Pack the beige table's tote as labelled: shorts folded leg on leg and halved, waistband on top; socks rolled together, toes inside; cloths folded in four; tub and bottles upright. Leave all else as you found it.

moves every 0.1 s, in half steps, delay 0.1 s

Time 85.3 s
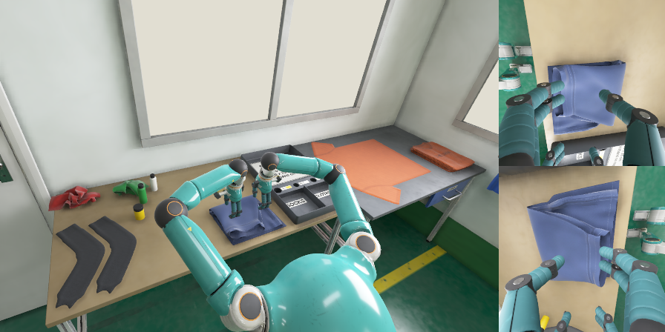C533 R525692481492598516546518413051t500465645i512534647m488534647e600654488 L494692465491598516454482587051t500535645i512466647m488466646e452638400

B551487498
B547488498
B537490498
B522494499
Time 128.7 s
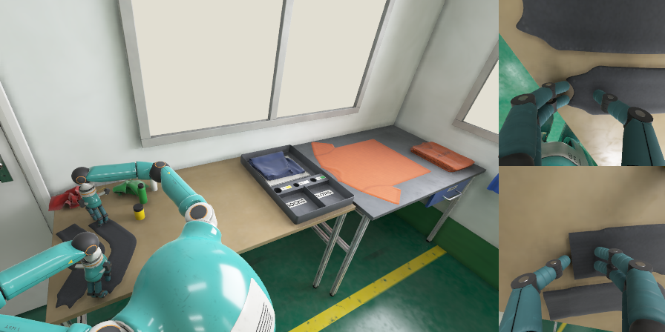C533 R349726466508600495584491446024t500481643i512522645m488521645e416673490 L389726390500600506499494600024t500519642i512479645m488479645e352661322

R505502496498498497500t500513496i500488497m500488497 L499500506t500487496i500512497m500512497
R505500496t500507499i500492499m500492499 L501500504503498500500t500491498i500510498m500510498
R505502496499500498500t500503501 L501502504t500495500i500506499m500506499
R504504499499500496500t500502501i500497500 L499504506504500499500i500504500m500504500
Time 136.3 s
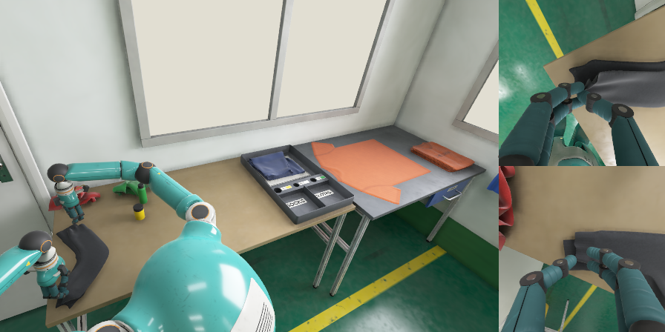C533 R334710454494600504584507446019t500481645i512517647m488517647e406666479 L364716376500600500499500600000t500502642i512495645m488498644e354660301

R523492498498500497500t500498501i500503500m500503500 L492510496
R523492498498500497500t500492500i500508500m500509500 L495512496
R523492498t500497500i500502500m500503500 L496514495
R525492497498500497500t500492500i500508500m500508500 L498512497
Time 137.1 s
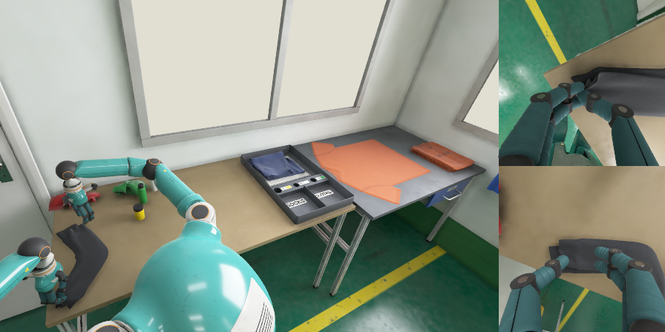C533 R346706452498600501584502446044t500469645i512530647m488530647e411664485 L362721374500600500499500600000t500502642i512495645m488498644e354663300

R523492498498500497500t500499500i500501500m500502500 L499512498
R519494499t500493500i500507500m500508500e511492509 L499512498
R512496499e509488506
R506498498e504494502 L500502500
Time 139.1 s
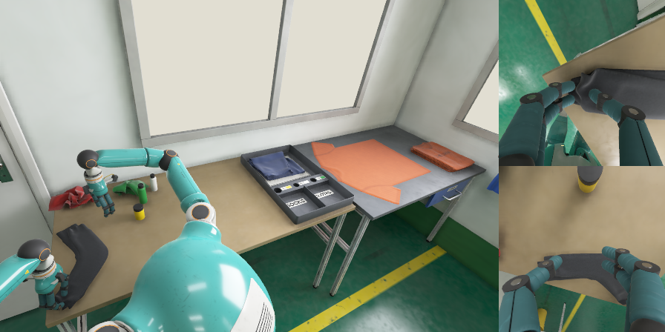C533 R368695455500600500579500439059t500461645i512537647m488538647e427658496 L361722374500600500499500600022t500520646i512481647m488481647e354663299

R541490505499506498500 L502492503t500506500i500494500m500494500
R540492503499506498500 L502492503t500501500i500499500m500499500
R540494503500506500500 L504492505t500509500i500491500m500491500
R541498502e532490514 L504494505t500501500i500499500m500499500
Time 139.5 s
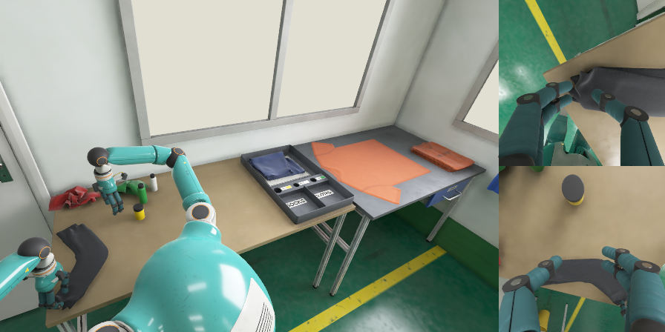C533 R377692455500600500577500436059t500461645i512537647m488538647e433658499 L362720374500600500499500600030t500524646i512477647m488477647e354663300

R541500502502504499500 L502498506502500499500t500509500i500491500m500491500
R541500502500506497500 L503502508t500501500i500499500m500499500
R541500502499506498500 L503504508503500500500t500509500i500491500m500491500
R543500501500506500500 L500506507t500509500i500491500m500491500
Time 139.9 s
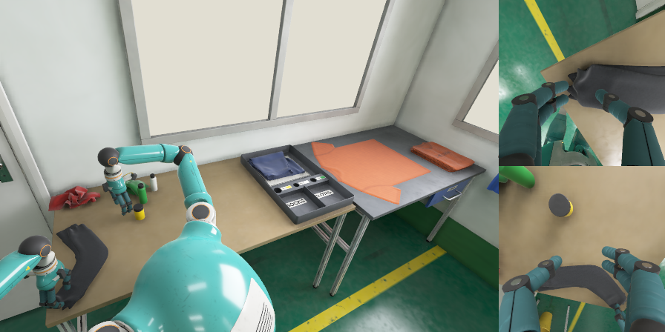C533 R387692456500600500574500433059t500461645i512537647m488538647e441656502 L363720376500600501499499600043t500531646i512471647m488471647e354663301

R542500499500506500500 L500506503
R542500499499506498500 L500508500
R542500499499504498500 L500510500
R542500497500504500500 L500510500
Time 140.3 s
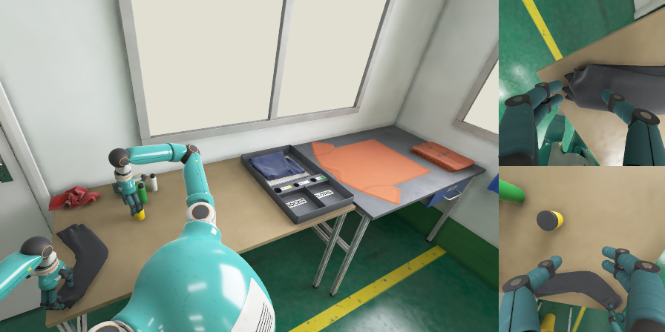C533 R396692456500600500571500430059t500461645i512537647m488538647e448656504 L363722377500600502499498600059t500539646i512463647m488463647e353664301

R542498497500506500500 L500510500
R540498498499506498500 L500510500
R533500498 L500508500
R520500497500502500500
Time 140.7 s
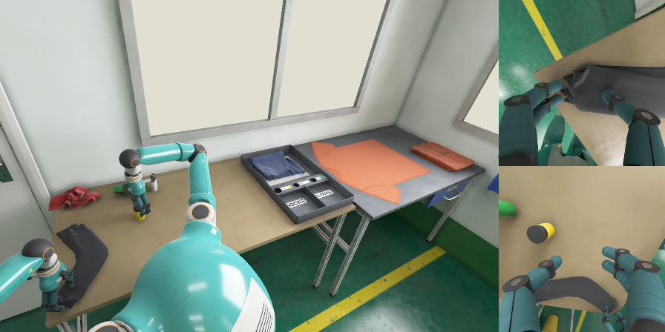C533 R404692455500600500568500427059t500461645i512537647m488538647e455655506 L363723377500600502499498600059t500539646i512463647m488463647e353665301

R510500497 L500502500
R504500499
hold
hold
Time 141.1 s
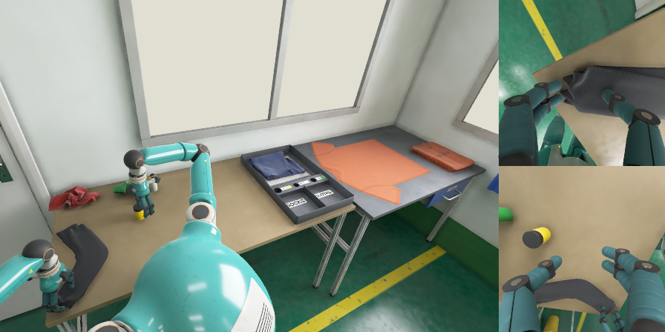C533 R406692454500600500568500427059t500461645i512537647m488538647e456655506 L363724377500600502499498600059t500539646i512463647m488463647e353665302

hold
L500502500
L500504500
L500504500
L500504500
L500504500
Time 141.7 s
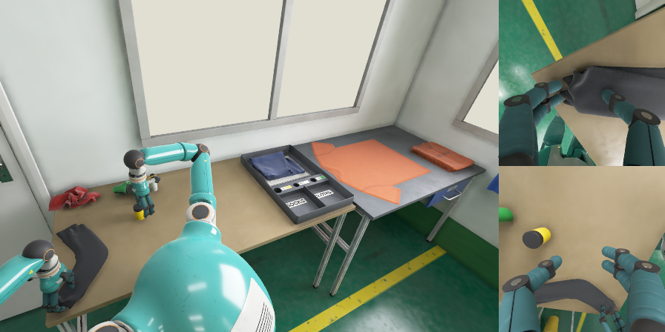C533 R406692454500600500568500427059t500461645i512537647m488538647e456655506 L363725377500600502499498600059t500539646i512463647m488463647e353665302

L500504500
L500506500
hold
L500504500
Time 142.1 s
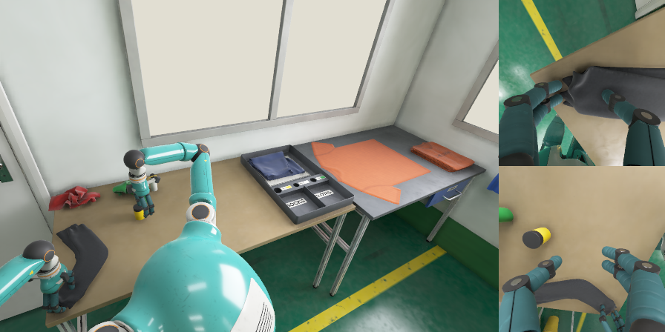C533 R406692454500600500568500427059t500461645i512537647m488538647e456655506 L363725377500600502499498600059t500539646i512463647m488463647e353666301

L500504500500500500500
hold
Lt500501500
Lt500501499i500499499
Lm500499500
L500504500t500499500i500501500m500501500
L501504502t500492499i500507499m500506499
L501506504t500483497i500513498m500513498
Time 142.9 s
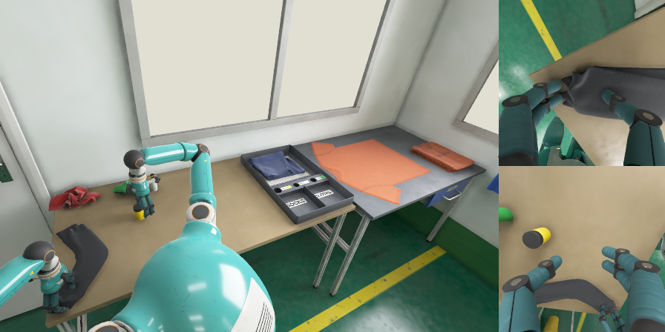C533 R406692454500600500568500427059t500461645i512537647m488538647e456655506 L363726377500600502499498600054t500536645i512465646m488465646e353666302

L499506506497500500500t500475494i500519496m500520496
L500504503t500476493i500519496m500519496
L500504503t500483496i500515497m500515497
L499502506t500494500i500508500m500507500
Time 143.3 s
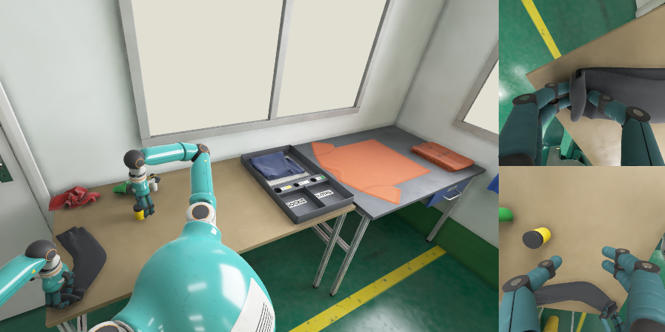C533 R406692454500600500568500427059t500461645i512537647m488538647e456655506 L363726378500600501499499600011t500512639i512484642m488483643e352666303

L499502506t500502504i500502502m500502502
L499504506t500504504i500499502m500499502
L501504504t500507504i500496502m500496502
L501506504t500510504i500494502m500494502
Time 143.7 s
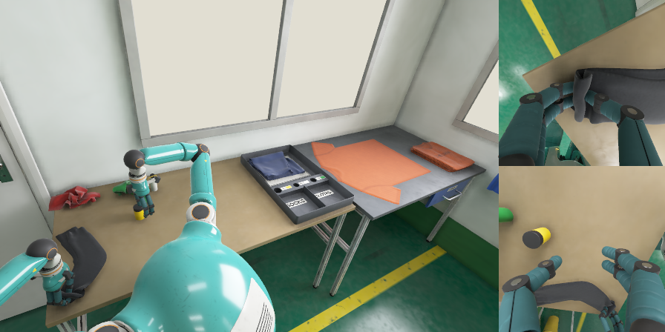C533 R406692454500600500568500427059t500461645i512537647m488538647e456655506 L363726379500600501499499600010t500512641i512485644m488485644e352666304

L500506507t500512504i500493502m500493502
L500506507t500509504i500496502m500496502
L501508504t500509504i500497502m500497502
L501508504t500505503i500499501m500499501
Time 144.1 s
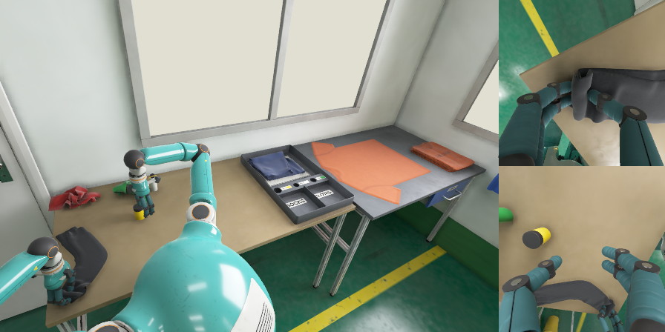C533 R406692454500600500568500427059t500461645i512537647m488538647e456655506 L363726380500600501499499600020t500517644i512480646m488480646e352666306

L501508504t500495499i500506499m500506499
L499506506t500486495i500513496m500513496
R498500501 L499506506t500479491i500519493m500519493
L501504504t500482492i500516494m500516494
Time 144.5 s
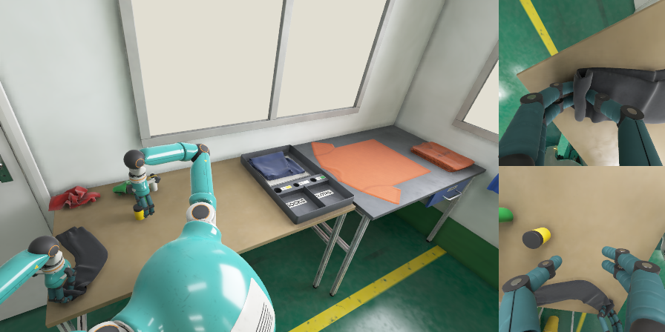C533 R406692455500600500568500427059t500461645i512537647m488538647e456655506 L363726381500600501499499600003t500508641i512489644m488489644e352666307

L501502504t500486494i500513496m500513496
L501504504
L499504506t500486493i500513495m500513495
L500506507t500485493i500514494m500514494
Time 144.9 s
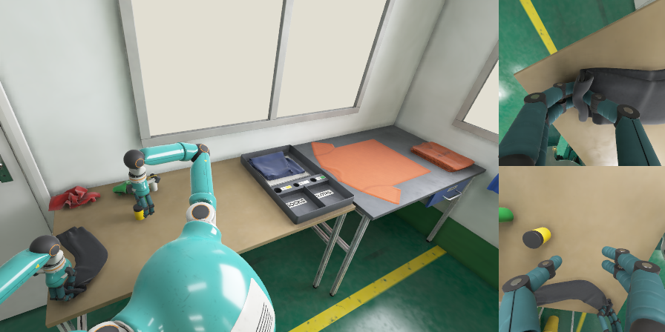C533 R406692454500600500568500427059t500461645i512537647m488538647e456655506 L363726383500600501499499600001t500508641i512489645m488489645e352667308

L500506507
hold
hold
Li500515494
Lt500485492
L501504502
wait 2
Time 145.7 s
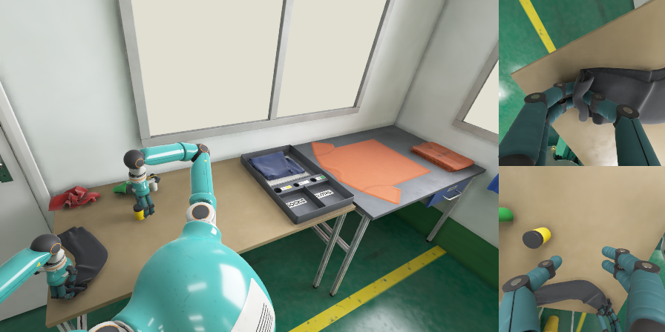C533 R406692454500600500568500427059t500461645i512537647m488538647e456655506 L363726383500600501499499600001t500507642i512489645m488489645e351667309

L500506500
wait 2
L500498503494500499500
L500494503489500498500
L499488506482500499500
L500484507477500499500t500484492m500515494
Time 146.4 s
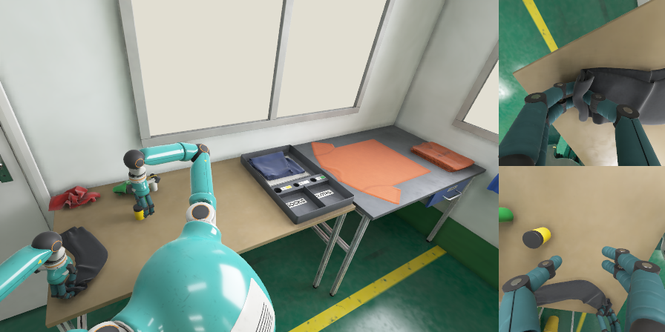C533 R406692454500600500568500427059t500461645i512537647m488538647e456655506 L363725384501600495499505600001t500507642i512489645m488489645e351665314

L501482509474500499500
L499484508473500500500
L499486508473500500500e508472559
L500490510474500499500i500516493e513466558
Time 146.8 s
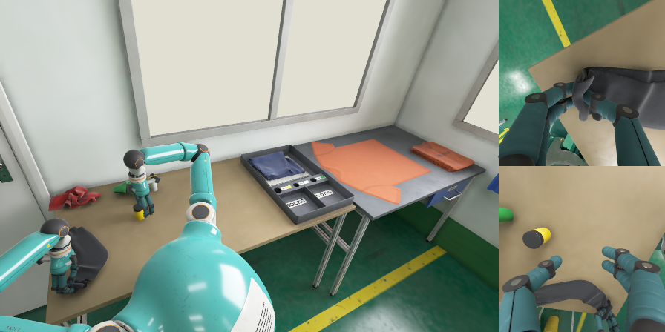C533 R406692454500600500568500427059t500461645i512537647m488538647e456655506 L363722385501597475499525597001t500507642i512489645m488489645e352661327

L501490512476500501500e515468558
L501494512476502501500e519468560
L498494511474502499500t500484492m500516493e522472563
L499494513474500499500e523478562
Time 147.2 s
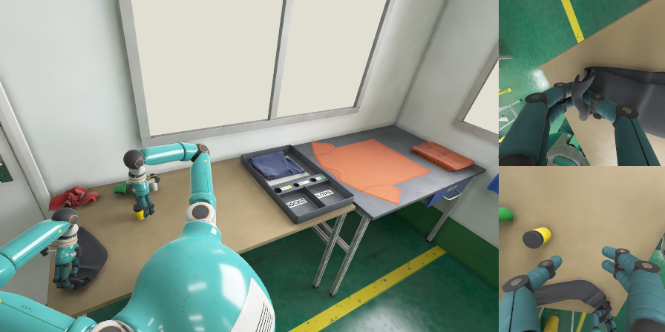C533 R406692454500600500568500427059t500461645i512537647m488538647e456655506 L363720387501590457500543590001t500507642i512489646m488489645e356655340

L501496514476500501500e526484566
L499498516476500501500e528488566
L498498514473500500500i500517492e532492564
L501500514476500501500e533496565
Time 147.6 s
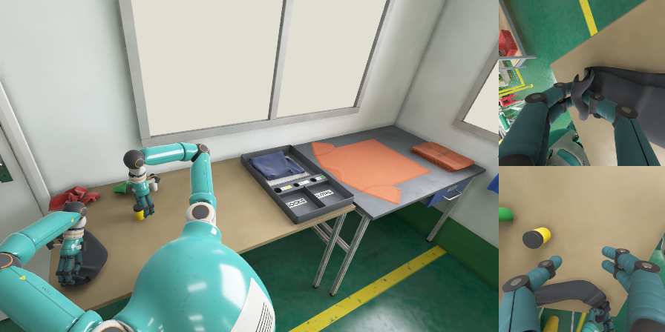C533 R406692454500600500568500427059t500461645i512537647m488538647e456655506 L362718390501580440499560580001t500506642i512488646m488488646e363652354

L501504514476500501500e533504562
L499506516474502499500e536514566
L499512516474502499500m500517492e537522564
L499512516476500501500e546518566
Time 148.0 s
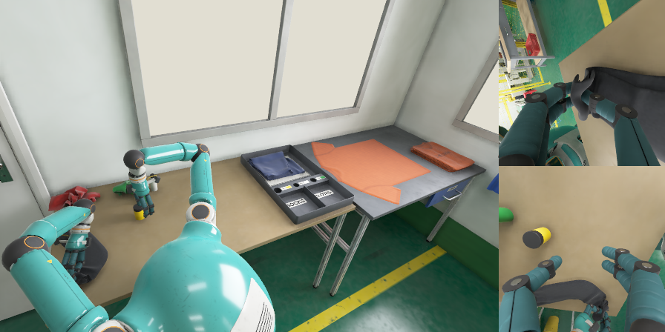C533 R406692454500600500568500427059t500461645i512537647m488538647e456655506 L362719393501565424500576565000t500506642i512488646m488488646e371654368

L501510512481500501500e542512554
L501506509488502501500e533506538
Le516502518
hold
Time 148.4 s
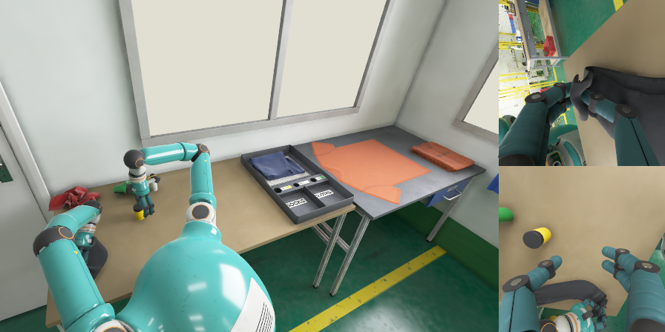C533 R406692454500600500568500427059t500461645i512537647m488538647e456655506 L363721395501557418500582557000t500506642i512488646m488488646e378656377

Lt500485492
hold
hold
L500500503503500500500
L499500508504500499500
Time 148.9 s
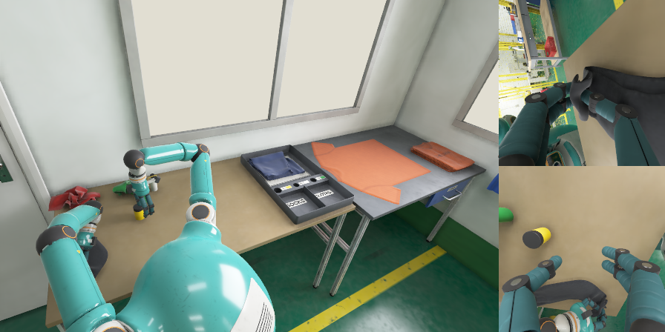C533 R406692454500600500568500427059t500461645i512537647m488538647e456655506 L363721395501558418500582558000t500506642i512488646m488488646e377656377

L499500513507498500500
L501502514510498500500
L500502517511500502500
L500500517511500502500
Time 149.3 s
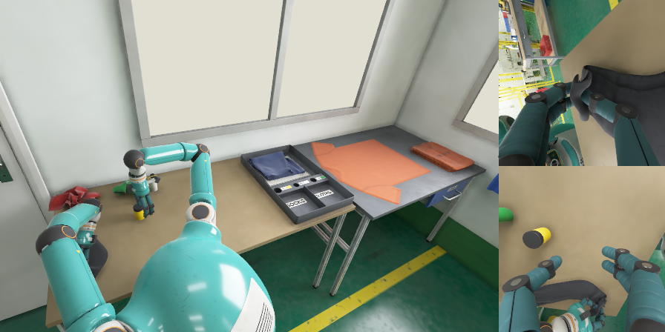C533 R406692454500600500568500427059t500461645i512537647m488538647e456655506 L362721398501563422499578563000t500506642i512488646m488488646e378655377

L500500517510500500500
L499500516510500500500
L499502513507500500500
L500500507506500501500
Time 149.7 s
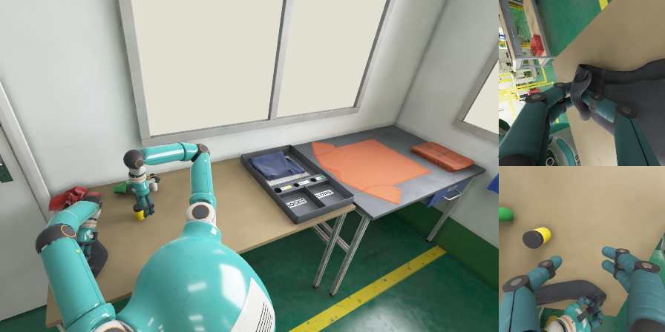C533 R406692454500600500568500427059t500461645i512537647m488538647e456655506 L362721402501569427499573569000t500506642i512488646m488488646e378655376

hold
hold
hold
L499500498t500487493i500516493m500515493
L500498497t500497499i500508497m500507497
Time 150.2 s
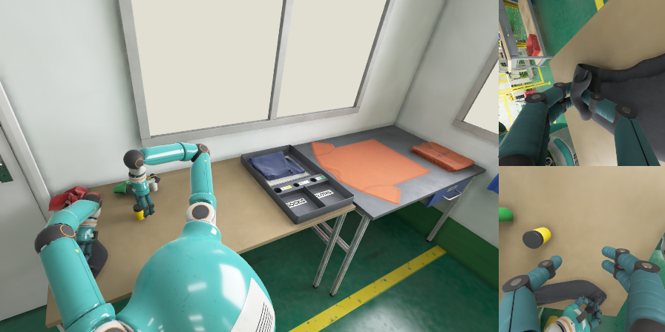C533 R406692454500600500568500427059t500461645i512537647m488538647e456655506 L362721402501570428499572570001t500506642i512488646m488488646e378654376

L499496496t500509503i500497500m500497500
L499494496t500512504i500495501m500495501
L499496496t500516503i500490500m500490501
L500496497t500509502i500494501m500494501
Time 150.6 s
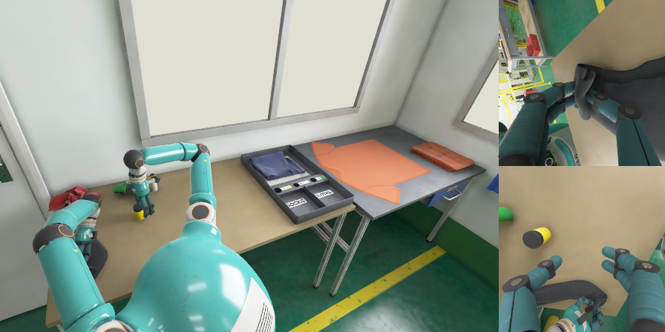C533 R406692454500600500568500427059t500461645i512537647m488538647e456655506 L362720401501570428499572570015t500517645i512484647m488484646e377653375

L500496497t500508500i500493500m500493500
L500496497t500503500
L500498503504500499500t500503500i500496500m500496500
L500500510509500499500t500502500i500497500m500497500
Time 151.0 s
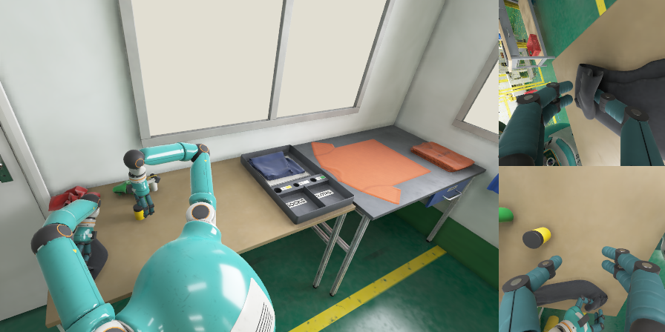C533 R406692454500600500568500427059t500461645i512537647m488538647e456655506 L362720401501571429499571571029t500524646i512478647m488478647e377652374

L499502516513500501500
L500504520517500500500t500502500i500498500m500498500
L500502520518500501500
L499502518518500501500m500498500
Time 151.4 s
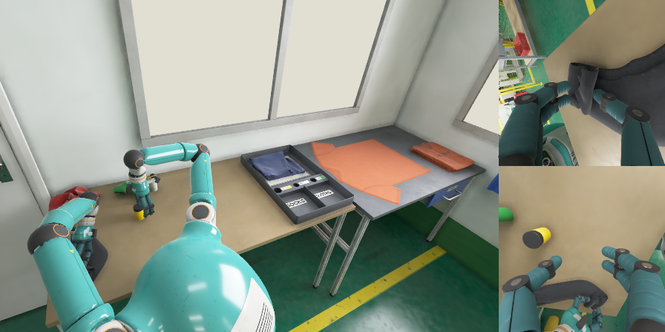C533 R406692454500600500568500427059t500461645i512537647m488538647e456655506 L362720405501578438499562578033t500526646i512475647m488476647e376650373

L499500516520500500500t500501500i500499500m500499500e497478485
L501498514520500500500t500502500i500498500m500498500
L501498514520500500500m500499500
L498498514520500500500m500498500
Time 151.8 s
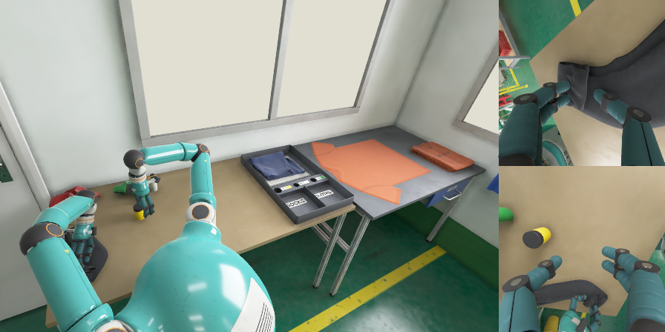C533 R406692454500600500568500427059t500461645i512537647m488538647e456655506 L362720409501587450499550587036t500527646i512474647m488474647e375646369

L498496511517500500500m500499500
L500496510517500500500t500501500i500499500m500499500
L500496510520500500500m500499500
L499494506520500500500t500503500i500498500m500498500
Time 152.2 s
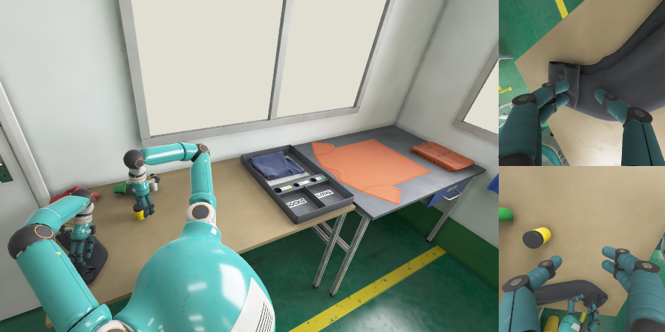C533 R406692454500600500568500427059t500461645i512537647m488538647e456655506 L362720412500593463499537593038t500528646i512473647m488473647e373642363

L500492500520500500500t500502500i500498500m500498500
L500488497520500500500t500503500i500497500m500497500
L500478497518500501500
L499470496517500500500t500503500i500496500m500497500
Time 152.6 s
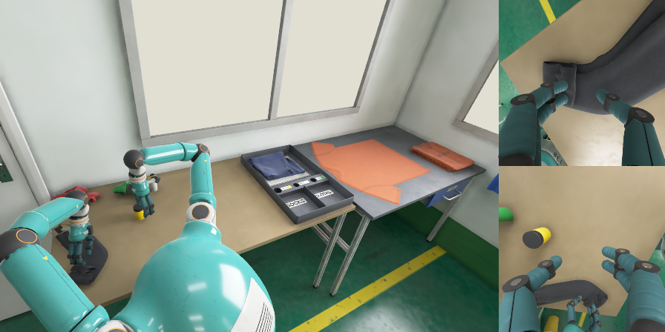C533 R406692454500600500568500427059t500461645i512537647m488538647e456655506 L362716412500598479499521598044t500531646i512470647m488470647e370637355

L500468493519500499500m500497500
L499468491519500499500t500503500i500497500m500497500e481490444
L500468483517500500500t500504500i500496500m500496500e476500436
L500472473516500501500e476504433
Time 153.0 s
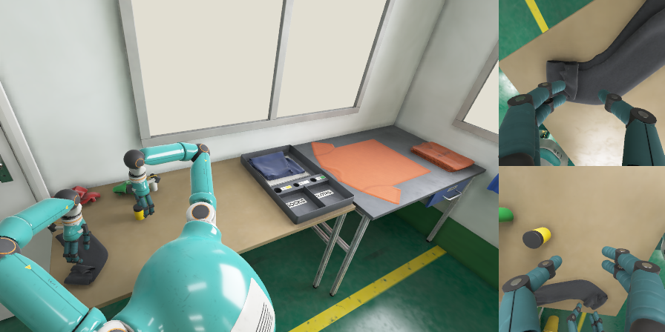C533 R406692454500600500568500427059t500461645i512537647m488538647e456655506 L362710410500600491499509600050t500534646i512467647m488467647e367634342

L502476462513500501500t500505500i500495500m500495500e477508428
L501480457510498500500e480510433
L500486466507498500500t500504500i500496500m500496500
L500492480
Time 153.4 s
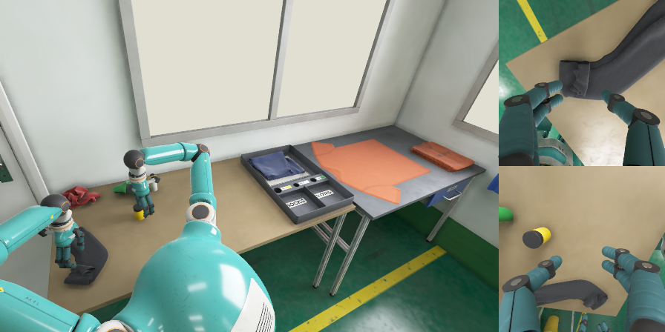C533 R406692454500600500568500427059t500461645i512537647m488538647e456655506 L362705402500600500498500600059t500539646i512463647m488463647e363635328

L501498492
L500500497
hold
hold
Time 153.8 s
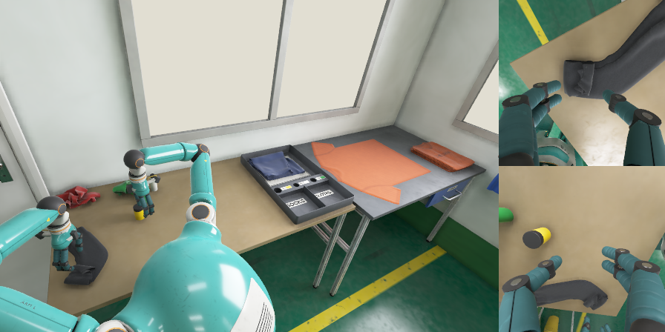C533 R406692454500600500568500427059t500461645i512537647m488538647e456655506 L362705400500600500499500600062t500540646i512461647m488461647e363635327

L501504494502500499500t500499500i500501500m500501500
L502508486504500499500t500495499i500504499m500504499
L502512476506500501500t500497500i500503500m500503500
L504516472506502501500t500495500i500504500m500504500
